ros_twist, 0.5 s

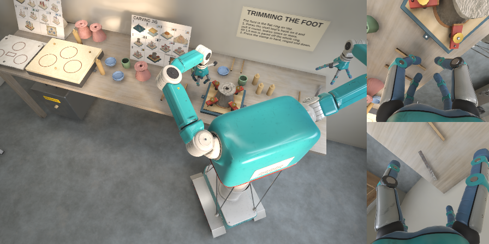R 289 -689 186, 0 0 -100, 77 -64 0, 126, tips 0 -73 123, 95 0 110, 0 73 123, -94 0 110. L 509 77 186, 0 0 -100, -65 -76 0, 40, tips 0 27 123, 27 0 123, 0 -26 123, -26 0 123. Base. Camera -333 483 1256, 49 -17 -86, -34 -94 0

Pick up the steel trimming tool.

right_twist: {linear: {x: -0.002, y: 0.004, z: -0.017}, angular: {x: 0.00, y: 0.00, z: -0.21}}
right_gripper: {position: 0.100}
right_thumb: {thumb_x: 0.000, thumb_y: 0.033, thumb_z: 0.001}
right_index: {index_x: 0.000, index_y: 0.000, index_z: 0.000}
right_middle: {middle_x: 0.000, middle_y: -0.039, middle_z: 0.002}
right_ring: {ring_x: 0.000, ring_y: 0.000, ring_z: 0.000}
left_twist: {linear: {x: 0.000, y: 0.000, z: 0.000}, angular: {x: 0.00, y: 0.00, z: 0.00}}
left_gripper: {position: 0.040}
left_thumb: {thumb_x: 0.000, thumb_y: 0.000, thumb_z: 0.000}
left_index: {index_x: 0.000, index_y: 0.000, index_z: 0.000}
left_middle: {middle_x: 0.000, middle_y: 0.000, middle_z: 0.000}
left_ring: {ring_x: 0.000, ring_y: 0.000, ring_z: 0.000}
cmd_vel: {linear: {x: 0.001, y: 0.000}, angular: {z: 0.000}}
